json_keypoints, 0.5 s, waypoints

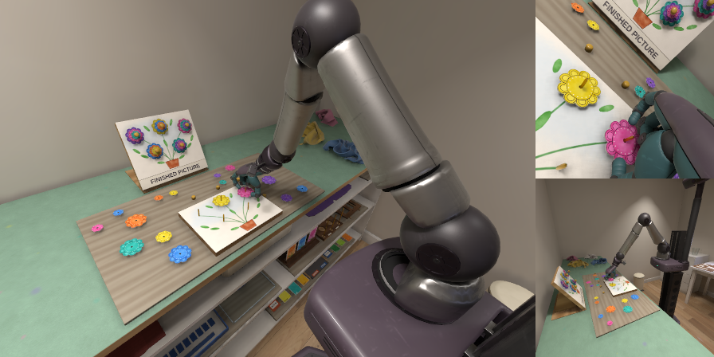R 585 54 30, 0 0 -100, 92 40 0, 30, tips 16 17 108, 16 78 108, 6 45 63, -10 43 57, -22 41 52. Base. Camera -3 366 542, 69 -47 -56, -51 -86 9
{"arm": {"points": [585.0, 54.4, 149.9, 562.3, 44.3, 29.9, 607.7, 64.3, 29.9], "thumb": [15.9, 16.7, 107.6], "index": [16.0, 77.7, 108.0], "middle": [6.0, 44.9, 63.5], "ring": [-10.1, 43.0, 56.9], "little": [-22.0, 41.3, 51.7]}, "base": [0.0, 0.0, 0.000]}

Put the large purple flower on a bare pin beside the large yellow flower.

{"arm": {"points": [597.5, 24.9, 176.0, 570.2, 12.8, 56.0, 624.7, 36.7, 56.0], "thumb": [15.0, 9.0, 114.7], "index": [15.1, 83.3, 115.1], "middle": [6.0, 43.9, 69.5], "ring": [-10.0, 42.0, 60.3], "little": [-21.1, 38.3, 56.0]}, "base": [-0.1, -0.2, 0.000]}
